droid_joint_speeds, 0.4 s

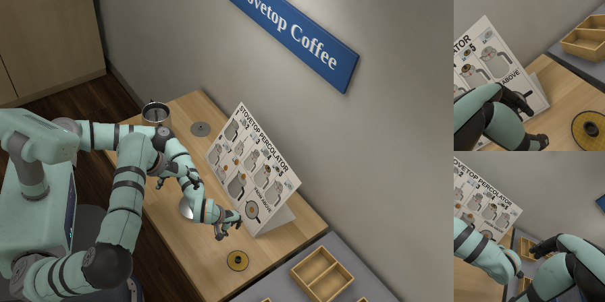R joints 140 51 -86 110 -111 100 -123, 405 -11 436, 0 0 -100, 100 0 0, 81, tips 13 -10 103, 18 89 104, 3 90 105. L joints 85 24 -76 80 77 -105 142, 585 3 125, 8 -12 -99, -86 -51 0, 19, tips 13 -17 104, 13 -61 105, 5 -37 63. Torso joints 251. Base. Camera 389 -668 1390, 14 62 -77, 99 -13 7

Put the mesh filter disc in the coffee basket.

[0.00, 0.00, 0.00, 0.00, 0.00, 0.00, 0.00, 0.00, 0.000, 0.000, 0.000, 0.000, 0.000, 0.000, 0.000, 0.000, 0.000, -0.11, -0.58, -0.07, -0.92, -0.45, 0.67, -0.49, 0.76, 0.000, 0.000, 0.000, 0.000, 0.000, 0.000, 0.000, 0.000, 0.000, 0.000, 0.000, 0.000, 0.000]
